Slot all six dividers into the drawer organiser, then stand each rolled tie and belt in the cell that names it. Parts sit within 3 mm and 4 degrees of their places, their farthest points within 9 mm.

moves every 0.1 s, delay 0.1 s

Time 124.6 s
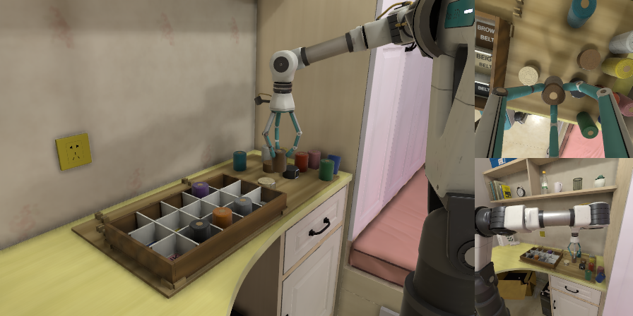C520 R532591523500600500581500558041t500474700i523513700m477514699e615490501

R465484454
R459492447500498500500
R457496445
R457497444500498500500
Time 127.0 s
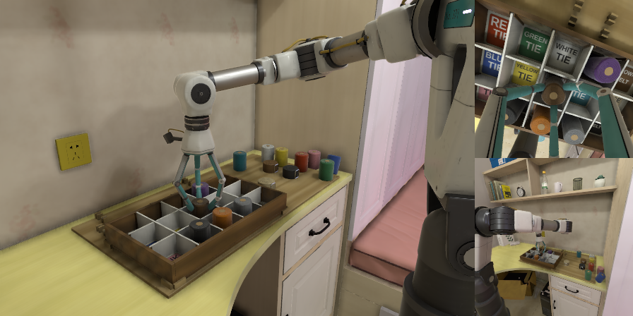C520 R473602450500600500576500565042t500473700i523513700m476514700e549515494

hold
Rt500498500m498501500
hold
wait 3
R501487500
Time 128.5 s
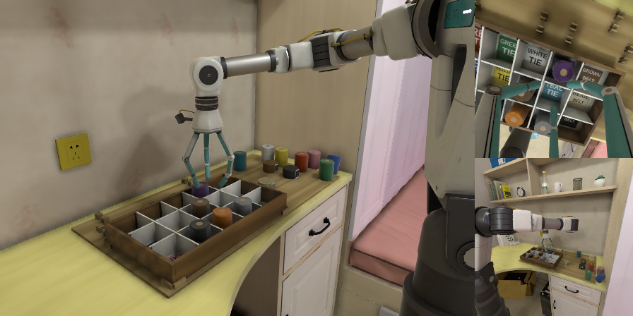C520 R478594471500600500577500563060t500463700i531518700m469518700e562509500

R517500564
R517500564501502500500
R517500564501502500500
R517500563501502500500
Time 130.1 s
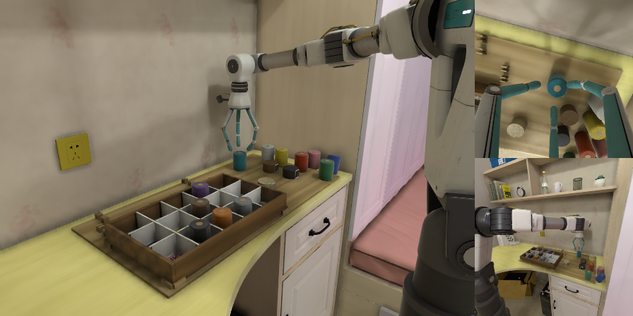C520 R499596554500600499582501557060t500463700i531518700m469518700e571506502

hold
hold
hold
hold
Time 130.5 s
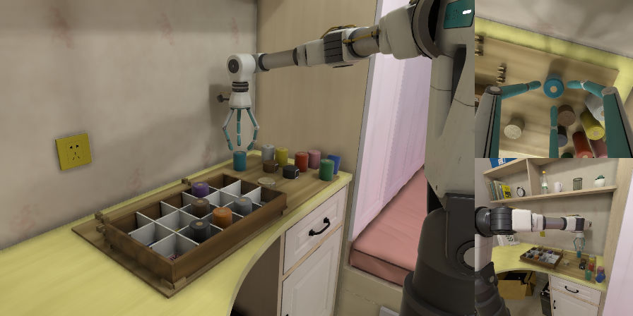C520 R499596555500600500582500557060t500463700i531518700m469518700e571506502

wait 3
R501506498
R501514498
R501521497
R501521498
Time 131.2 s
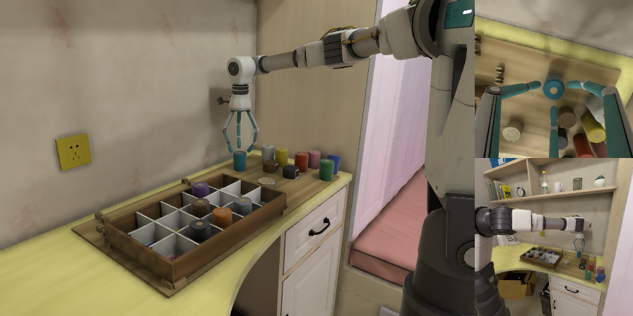C520 R499599555500600500583500557060t500463700i531518700m469518700e571507502

R501515497
hold
R501500498
Rt500503500i497498500m503498500
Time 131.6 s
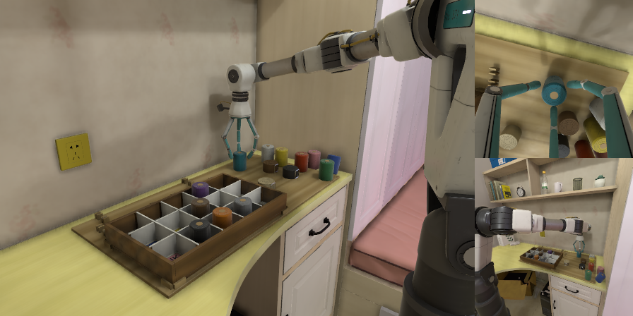C520 R499605555500600500582500557060t500463700i531518700m469518700e570510502

Rt500505500i495497500m505497500
Rt500505500
Rt500501500i498499500m501499500
Rt500505499i494496499m506497499
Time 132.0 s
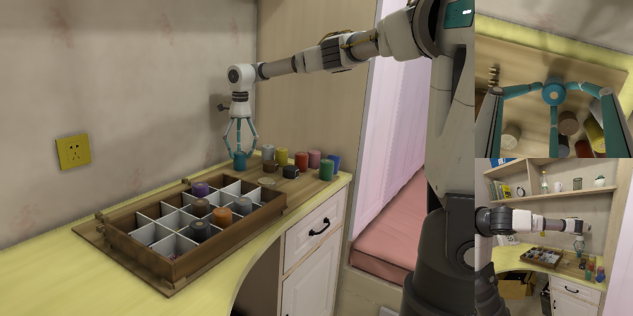C520 R499604555500600500582500557050t500468700i527515700m473515700e570510502

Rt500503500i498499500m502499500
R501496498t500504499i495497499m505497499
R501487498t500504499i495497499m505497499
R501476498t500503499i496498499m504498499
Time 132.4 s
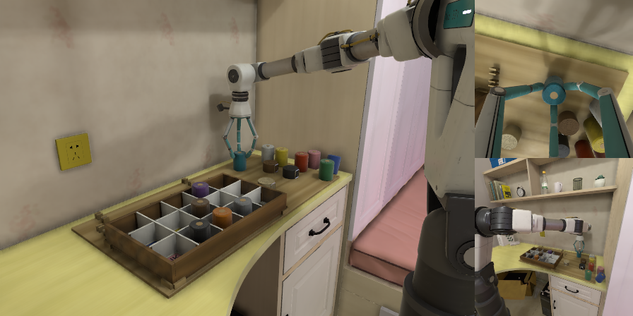C520 R499604555500600500582500557043t500472699i523514699m476514699e570510502

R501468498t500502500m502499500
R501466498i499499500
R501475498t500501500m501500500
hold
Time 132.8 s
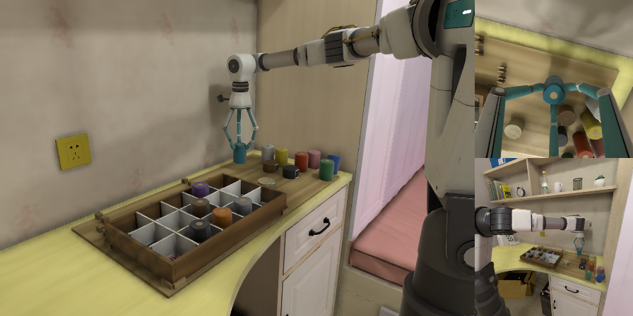C520 R499595555500600500582500557040t500473699i522513699m477513699e572506503

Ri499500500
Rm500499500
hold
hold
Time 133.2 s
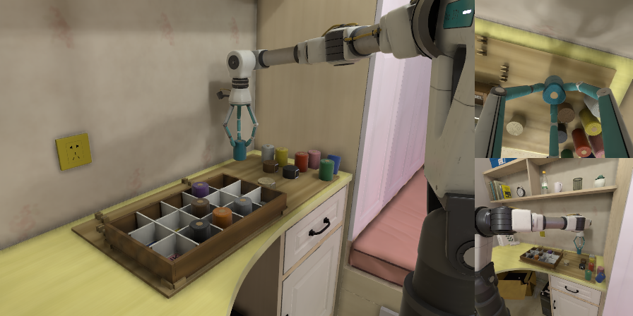C520 R499593555500600500582500557041t500473699i522513700m477513699e572505503

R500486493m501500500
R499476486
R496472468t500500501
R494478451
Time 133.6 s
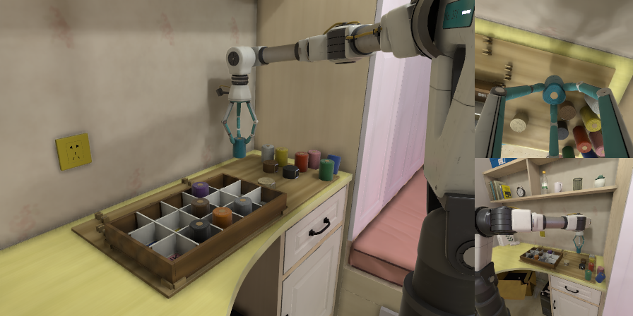C520 R499589552500600500583500556041t500473699i522513700m477513700e574504503

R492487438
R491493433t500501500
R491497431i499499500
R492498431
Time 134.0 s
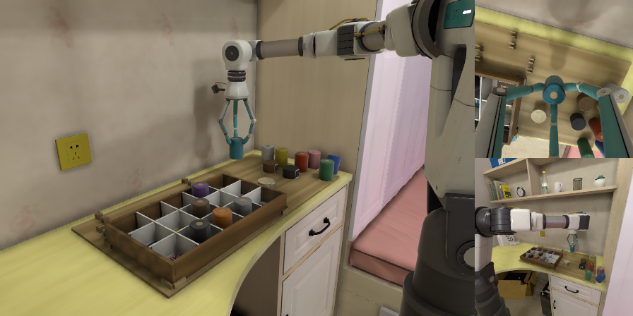C520 R496585533500600501582500557041t500473700i522513700m477513700e581501504

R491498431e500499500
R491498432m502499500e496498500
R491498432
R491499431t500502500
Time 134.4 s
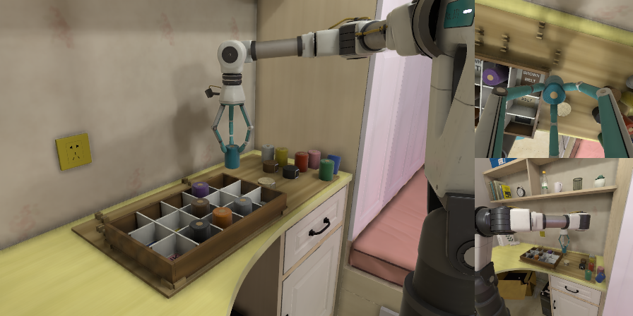C520 R493585510500600501583500556041t500473700i522513700m477513700e582501504

R491499431t500502499
R491499431i498499499
R491499432
R491500433
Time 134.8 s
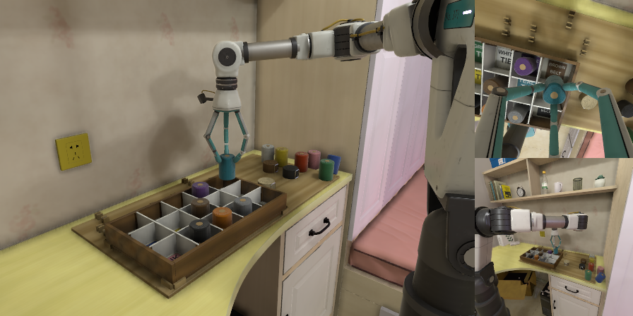C520 R489585487500600501582500557039t500474699i522513699m478513700e577502504

R492507438
R493517447499500500500i499499500
R496529465
R498537481
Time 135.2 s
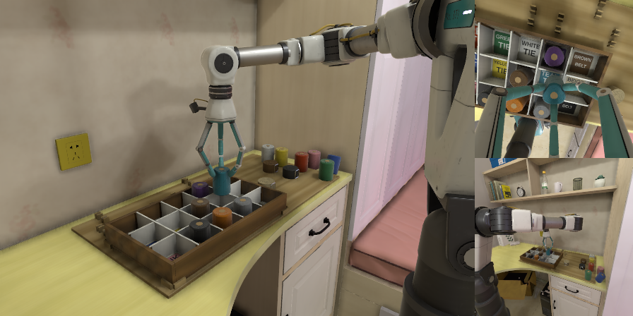C520 R486588467500600500582500557039t500474699i522513699m478513700e568506502

R500536494
R501529498
R501518499
R501510499t500501500
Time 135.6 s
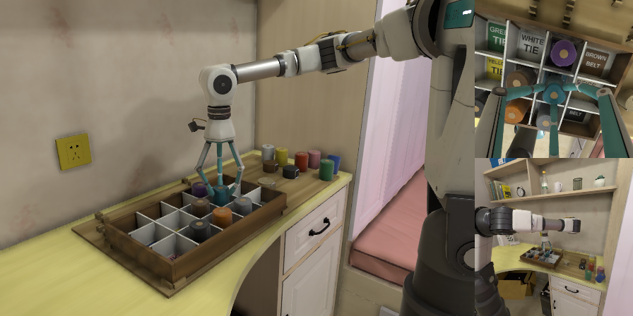C520 R486600464500600500583500556039t500474699i522512699m478513700e566510500

Rt500499500i501501500m499500499
Rt500495500i505503500m496502500
Rt500492500i507504500m493504500
hold
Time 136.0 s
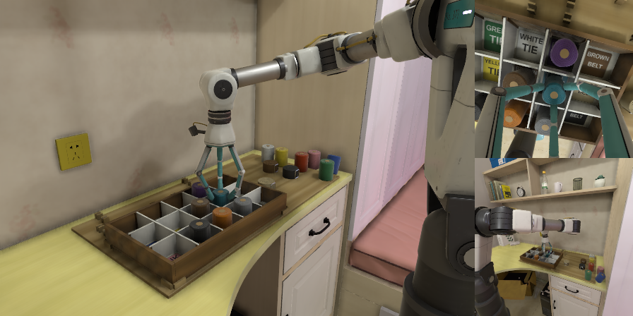C520 R486602464500600500582500557045t500471699i525514699m475514699e565511500

Ri503502500
hold
hold
R502486499
R505475502t500497500i503501500m497501500
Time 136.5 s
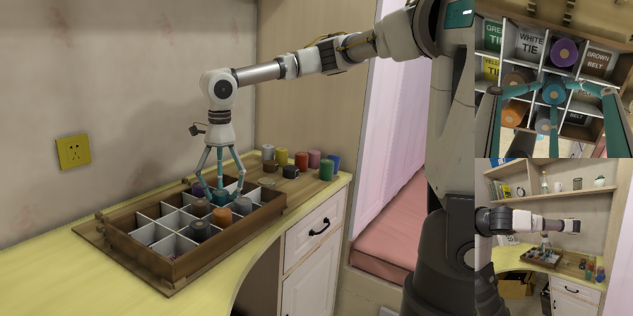C520 R486602464500600500582500557055t500466699i529517699m471517700e566511500

R518471512501500500500
R534478524t500498500i502501500m498501500
R547488534501500499500
R554495538
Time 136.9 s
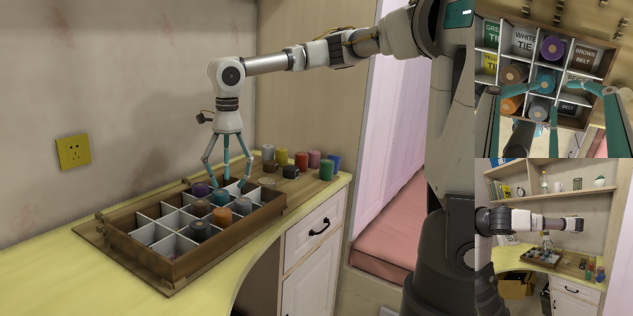C520 R493594469500600501583500557060t500463699i532518699m468518700e572508502

R556499540
R556500541501500499500
R556500541
R556500540
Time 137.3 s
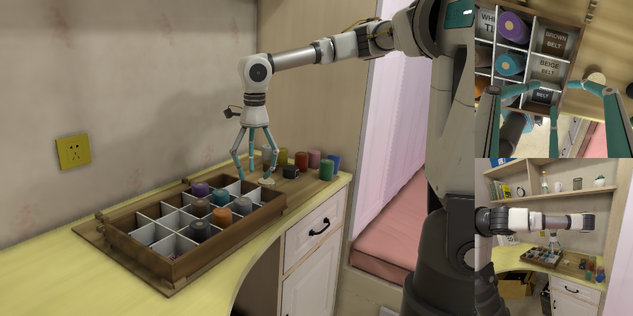C520 R512594484500600501582499557060t500463699i531518699m468518700e592501505

R556500540501500499500
R556500540
R556500540501500499500
R556500541e547478485
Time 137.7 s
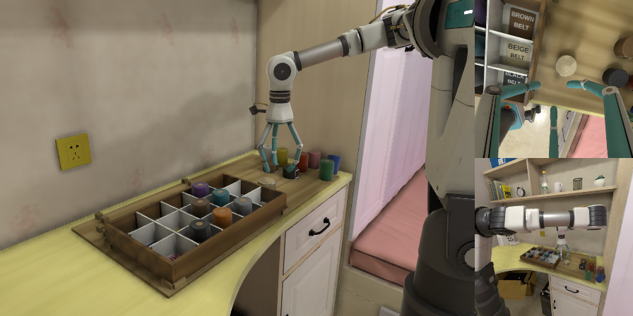C520 R530594498501600502582498557060t500463699i531518699m468518700e611492502

R556500541501500499500
R556500541
R556500540501500499500
R556500540e530483484
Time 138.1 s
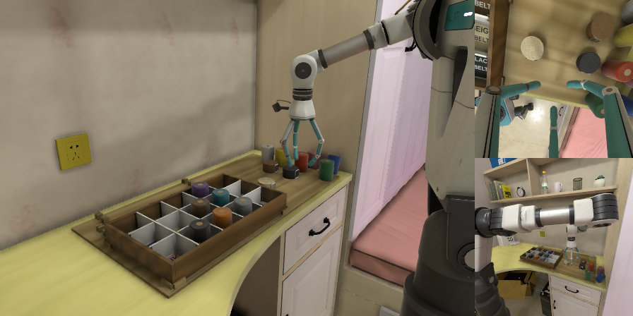C520 R549595512502600503582497557060t500463699i531518699m468518700e626485497

R556500540501500499500e529488484
R555500540
R549500535
R540500528501500499500
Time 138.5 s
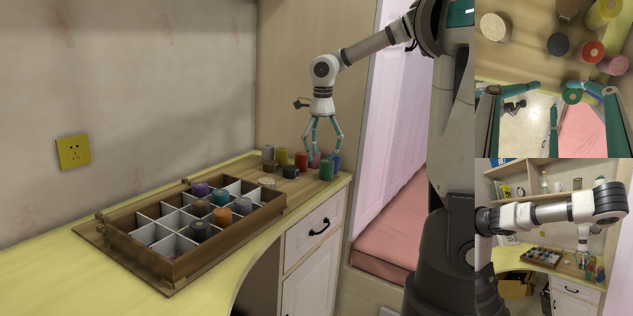C520 R568595526503600503582496557060t500463699i531518699m468518700e637480491

R525499517
hold
hold
hold
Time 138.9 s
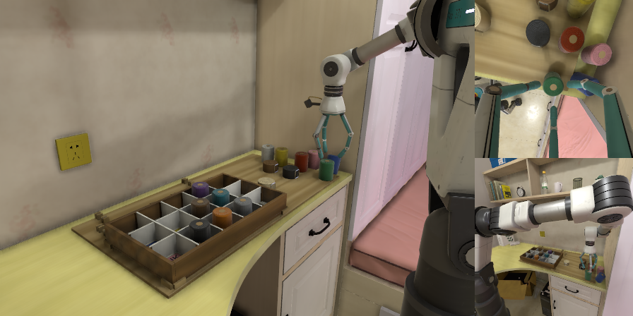C520 R577596533503600504582495557060t500463699i531518699m468518700e641477489

R500499499
hold
R499504499
R497512499
R497520499
R498524499
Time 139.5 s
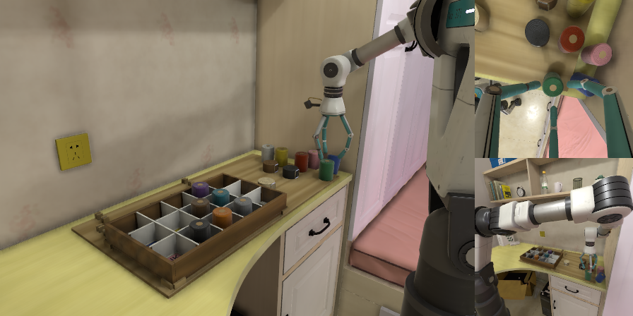C520 R577597533503600504582495557060t500463699i531518699m468518700e640478489

R499519500
R500511499
hold
hold
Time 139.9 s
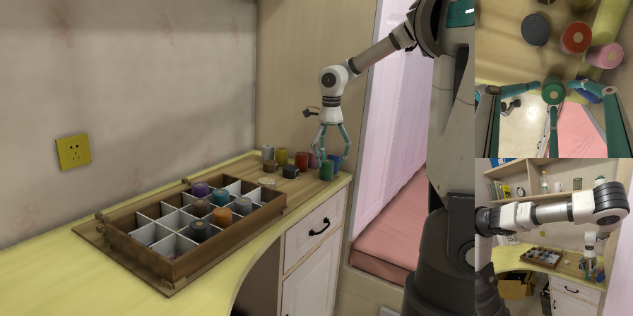C520 R576604533504600504582495557060t500463699i531518699m468518700e637480491

Rt500505500i496498500m505498500
hold
Rt500505500i496498500m505498500
Rt500501500i499499500m501499500
